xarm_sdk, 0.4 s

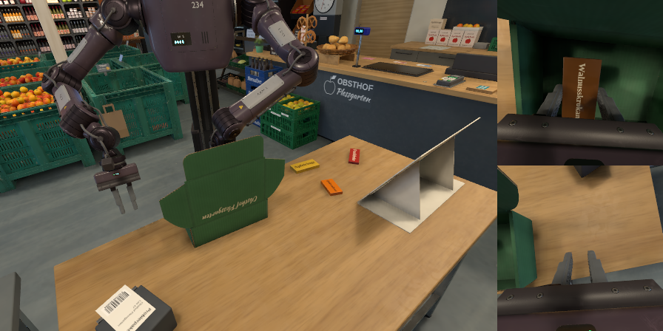R 485 -229 930, 35 14 -93, 36 -93 0, 24. L 391 78 855, 12 6 -99, 37 -93 -1, 54. Base. Camera 1123 71 1427, -85 8 -53, 12 99 -5
right.set_servo_cartesian([484.8, -228.9, 929.6, -179.9, -22.1, 21.0])
right.set_gripper_position(185)
left.set_servo_cartesian([390.7, 77.8, 854.6, -179.7, -7.8, 21.6])
left.set_gripper_position(418)
base.move(0.0, 0.0, 0.0)

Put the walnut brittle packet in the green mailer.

right.set_servo_cartesian([484.1, -228.8, 929.9, -179.9, -22.1, 21.0])
left.set_servo_cartesian([390.7, 77.9, 802.9, -180.0, -8.0, 21.6])
left.set_gripper_position(296)
base.move(-0.1, 0.1, 0.0)
